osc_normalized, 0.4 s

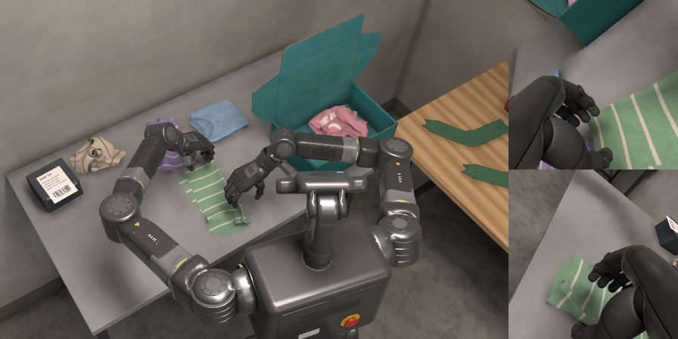R 408 12 85, 0 6 -100, -10 99 6, 56, tips 15 11 125, 21 82 125, 4 82 125, -13 83 121, -27 85 109. L 590 101 72, 0 -2 -100, -30 95 -2, 42, tips 15 -18 124, 21 -75 125, 4 -75 125, -13 -76 122, -28 -77 109. Base. Camera -519 369 1560, 56 -23 -80, -34 -94 3

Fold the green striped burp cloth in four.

[0.056, -0.009, 0.111, -0.023, 0.004, -0.321, -0.17, 0.000, 0.000, 0.000, 0.000, 0.000, 0.000, 0.000, 0.000, 0.000, 0.000, 0.000, 0.000, 0.000, 0.000, 0.000, -0.034, 0.181, 0.055, -0.001, 0.000, -0.027, 0.13, 0.000, 0.000, 0.000, 0.000, 0.000, 0.000, 0.000, 0.000, 0.000, 0.000, 0.000, 0.000, 0.000, 0.000, 0.000, 0.000, 0.000, 0.000]
